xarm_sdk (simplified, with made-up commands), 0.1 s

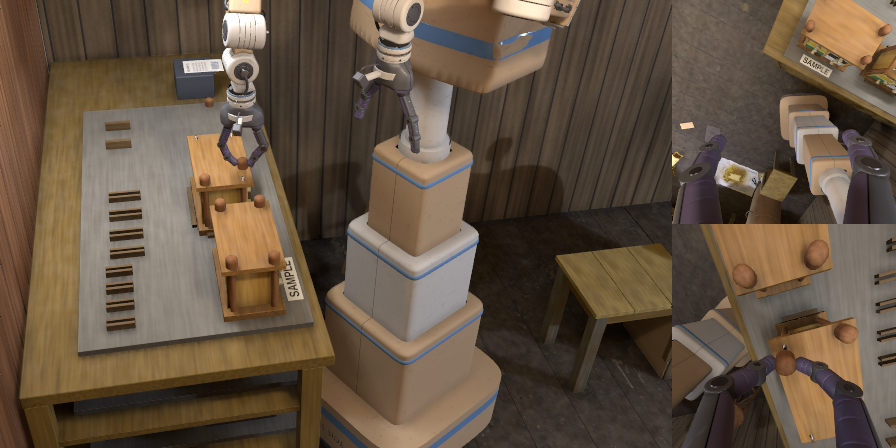R 436 -151 199, 0 0 -100, 69 -72 0, 18, tips 0 -16 146, 0 19 146. L 360 197 418, 0 0 -100, 0 -100 0, 126, tips 0 75 146, 0 -74 147. Base. Camera 1336 1091 1205, -55 -57 -61, -74 67 4
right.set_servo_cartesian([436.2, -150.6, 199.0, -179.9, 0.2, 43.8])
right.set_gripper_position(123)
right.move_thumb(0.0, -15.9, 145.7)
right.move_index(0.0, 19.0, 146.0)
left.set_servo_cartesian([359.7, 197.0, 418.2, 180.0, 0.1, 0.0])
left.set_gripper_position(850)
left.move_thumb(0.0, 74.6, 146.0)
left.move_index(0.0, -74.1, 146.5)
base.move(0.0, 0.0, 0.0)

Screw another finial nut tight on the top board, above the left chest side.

right.set_servo_cartesian([436.0, -151.9, 199.4, -179.9, 0.3, 43.7])
right.set_gripper_position(25)
right.move_thumb(0.0, -3.6, 140.7)
right.move_index(0.0, 0.8, 138.9)
